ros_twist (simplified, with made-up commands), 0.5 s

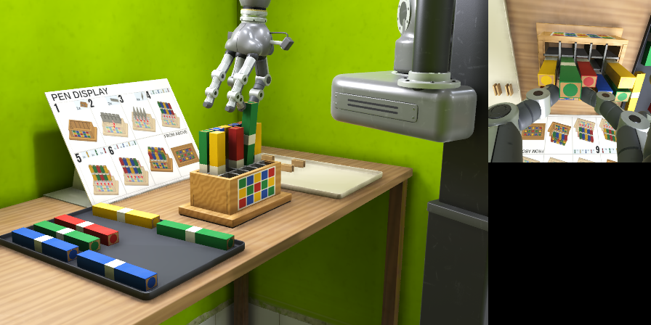R 472 132 252, 4 6 -100, -37 93 4, 24, tips 0 -24 176, 30 106 171, 0 22 178, -30 106 171. Base. Camera -644 863 433, 82 -53 -24, -54 -84 0

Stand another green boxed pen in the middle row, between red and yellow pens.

twist: {linear: {x: 0.019, y: 0.006, z: -0.058}, angular: {x: 0.00, y: 0.00, z: 0.00}}
gripper: {position: 0.008}
thumb: {thumb_x: 0.000, thumb_y: 0.000, thumb_z: 0.000}
index: {index_x: 0.000, index_y: 0.000, index_z: 0.000}
middle: {middle_x: 0.000, middle_y: 0.000, middle_z: 0.000}
ring: {ring_x: 0.000, ring_y: 0.000, ring_z: 0.000}
cmd_vel: {linear: {x: 0.000, y: 0.000}, angular: {z: 0.000}}
